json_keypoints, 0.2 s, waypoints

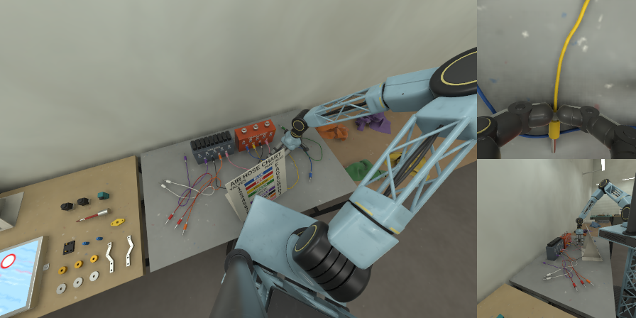R 577 156 7, -4 2 -100, -86 52 4, 4, tips 0 -16 158, 30 125 157, 0 11 160, -30 122 159. Camera -1 229 867, 42 19 -89, 40 -92 0
{"arm": {"points": [581.5, 154.3, 126.6, 587.3, 150.2, 6.3, 567.1, 162.3, 7.2], "thumb": [0.0, -16.2, 158.3], "index": [30.3, 124.6, 157.1], "middle": [0.0, 10.7, 160.3], "ring": [-30.3, 122.3, 159.2]}}

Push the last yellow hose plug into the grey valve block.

{"arm": {"points": [581.5, 154.4, 126.5, 586.1, 151.0, 6.2, 568.6, 161.5, 7.0], "thumb": [0.0, -11.2, 158.3], "index": [30.3, 124.3, 157.5], "middle": [0.0, 5.7, 160.3], "ring": [-30.3, 125.8, 155.8]}}
